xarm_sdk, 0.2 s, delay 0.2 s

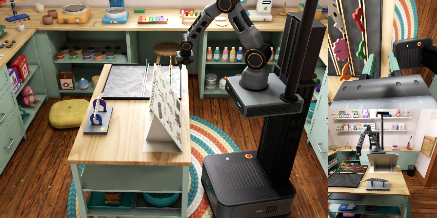R 366 -312 918, 0 -30 -95, -100 0 0, 30. Base. Camera 797 1520 1879, -14 -82 -56, -99 17 -1
arm.set_servo_cartesian([366.0, -311.9, 918.2, -179.9, -17.3, -90.0])
arm.set_gripper_position(268)
base.move(0.0, 0.0, 0.0)

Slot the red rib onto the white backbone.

arm.set_servo_cartesian([365.9, -311.0, 918.4, -179.8, -17.3, -90.0])
base.move(47.1, -4.0, -9.9)
